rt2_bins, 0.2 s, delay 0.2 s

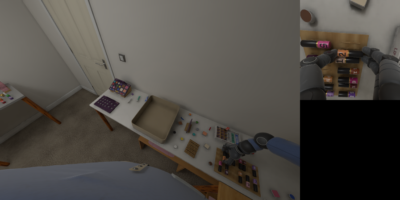R 508 -509 29, 0 0 -100, 98 -18 0, 69, tips 0 -46 177, 15 45 178, -15 46 178. Base. Camera 128 15 968, 61 22 -76, 33 -95 -1

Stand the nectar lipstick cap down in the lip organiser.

0 133 135 137 128 128 128 165 128 128 128 128 128 128 128 128 128 128 128 128
